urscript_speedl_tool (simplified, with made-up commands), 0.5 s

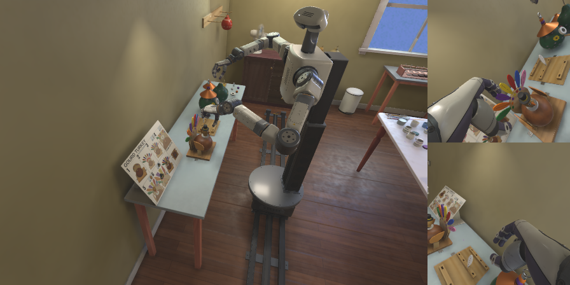R 52 661 1583, -25 88 -39, -92 -34 -18, 22, tips 15 28 124, 24 65 125, 6 66 125, -10 40 66, -21 39 59. L -2 723 1103, -26 96 13, 67 27 -69, 67, tips 15 -6 124, 24 -88 125, 6 -88 125, -10 -41 66, -22 -39 60. Base. Camera 1708, 2 63 78, 100 -4 0

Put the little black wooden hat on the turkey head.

right: speedl(in_tool([0.000, 0.000, 0.000, 0.00, 0.00, 0.00]), a=5)
right: rq_move(194)
right: set_thumb([0.000, 0.000, 0.000])
right: set_index([0.000, 0.000, 0.000])
right: set_middle([0.000, 0.000, 0.000])
right: set_ring([0.000, 0.000, 0.000])
right: set_little([0.000, 0.000, 0.000])
left: speedl(in_tool([-0.005, 0.007, -0.006, 0.02, 0.03, -0.07]), a=5)
left: rq_move(78)
left: set_thumb([0.000, 0.000, 0.000])
left: set_index([0.000, 0.000, 0.000])
left: set_middle([0.000, 0.000, 0.000])
left: set_ring([0.000, 0.000, 0.000])
left: set_little([0.000, 0.000, 0.000])
set_base([0.000, 0.000, 0.000])
